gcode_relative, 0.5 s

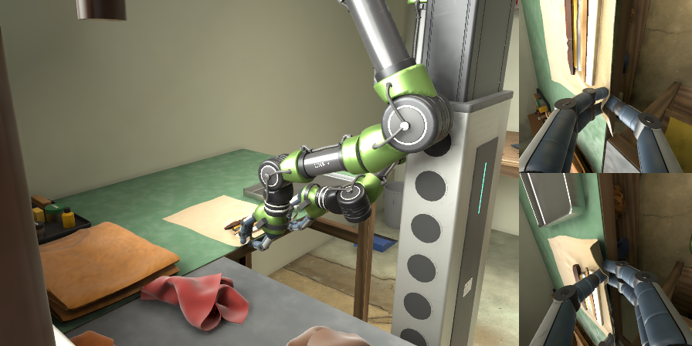R 298 60 15, 71 0 -71, -71 0 -71, 0, tips 0 -4 146, 12 5 147, -12 7 148. L 297 228 15, 71 -1 -71, -71 0 -71, 0, tips 0 6 145, 12 -4 147, -12 -3 146. Base. Camera -468 974 534, 66 -69 -30, -72 -69 -1

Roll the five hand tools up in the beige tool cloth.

T1 G91 G1 X4.6 Y-0.3 Z9.5 A-0.5 B2.3 C-0.3 S0.0
T1 M100 (thumb) 0.0 2.7 -1.6
T1 M100 (index) 0.0 -2.7 -1.1
T1 M100 (middle) 0.0 -2.8 -1.1
T2 G91 G1 X5.3 Y-0.7 Z9.8 A0.2 B1.3 C0.0 S0.0
